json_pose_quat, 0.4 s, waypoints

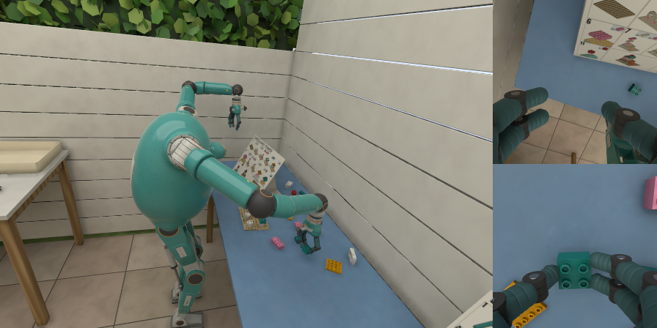R 510 -382 60, 1 0 -100, -26 97 0, 26, tips 0 -22 145, 12 21 146, -12 21 146. L 341 469 332, 0 0 -100, 30 -96 0, 50, tips 0 34 145, 12 -33 146, -12 -33 146. Base. Camera -20 -1117 827, 26 87 -42, 97 -24 9
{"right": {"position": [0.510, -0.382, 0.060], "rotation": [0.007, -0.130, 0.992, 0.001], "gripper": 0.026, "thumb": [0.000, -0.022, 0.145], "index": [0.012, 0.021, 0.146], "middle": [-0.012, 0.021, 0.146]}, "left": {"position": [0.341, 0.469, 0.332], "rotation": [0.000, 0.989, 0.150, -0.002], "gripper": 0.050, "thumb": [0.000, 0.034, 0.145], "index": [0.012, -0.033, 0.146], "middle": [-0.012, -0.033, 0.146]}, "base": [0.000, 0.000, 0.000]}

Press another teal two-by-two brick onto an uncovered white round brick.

{"right": {"position": [0.424, -0.267, 0.117], "rotation": [0.001, -0.053, 0.999, 0.004], "gripper": 0.012, "thumb": [0.000, -0.007, 0.140], "index": [0.012, 0.010, 0.142], "middle": [-0.012, 0.009, 0.142]}, "left": {"position": [0.341, 0.469, 0.331], "rotation": [0.000, 0.989, 0.150, -0.003]}}
